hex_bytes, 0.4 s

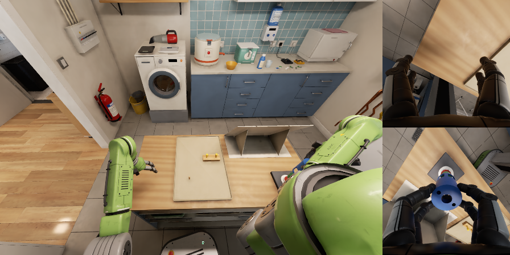R 550 579 301, -2 100 0, -68 -1 -73, 39, tips 19 -27 146, 18 28 145, -18 29 146, -18 -27 145. L -258 673 289, 0 100 0, 83 0 55, 126, tips 18 74 147, 18 -74 147, -18 -74 147, -18 74 147. Base. Camera 1652, 0 73 68, 100 0 0

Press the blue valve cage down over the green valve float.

8067F2A51800800800CF7800800800800800800800800800800800800805801802800800800000800800800800800800800800800800800800800800800
